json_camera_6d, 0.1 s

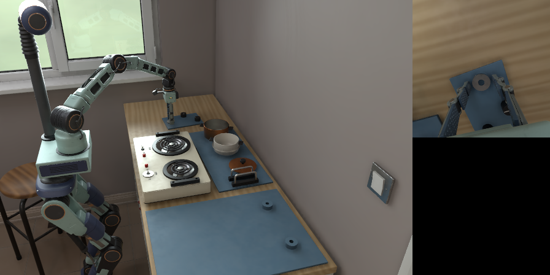R -211 -112 2196, 0 87 49, -25 -47 84, 60. Base. Camera 1009, 0 -87 -49
{"arm": {"position": [-0.211, -0.112, 2.196], "rotation": [-0.967, 0.128, -0.218, -0.253, -0.474, 0.844], "gripper": 0.060}, "base": [0.000, 0.000, 0.000]}

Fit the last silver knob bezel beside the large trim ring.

{"arm": {"position": [-0.211, -0.113, 2.195], "rotation": [-0.968, 0.129, -0.217, -0.253, -0.474, 0.844], "gripper": 0.033}, "base": [0.000, 0.000, 0.000]}
